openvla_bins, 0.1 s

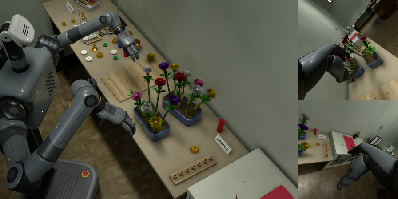R -120 103 1328, -1 65 76, 98 15 -12, 96, tips 17 -13 122, 29 106 123, 6 107 125, -18 107 121. L -95 -235 1902, 33 75 57, -52 -36 78, 61, tips 17 -8 124, 27 -85 125, 6 -85 125, -13 -40 67. Base. Camera 2333, 1 -65 -76

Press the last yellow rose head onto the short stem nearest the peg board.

128 128 128 128 128 128 255 128 128 128 128 128 128 128 128 128 128 128 128 133 119 141 126 118 117 161 128 128 128 128 128 128 128 128 128 128 128 128 128 128 128
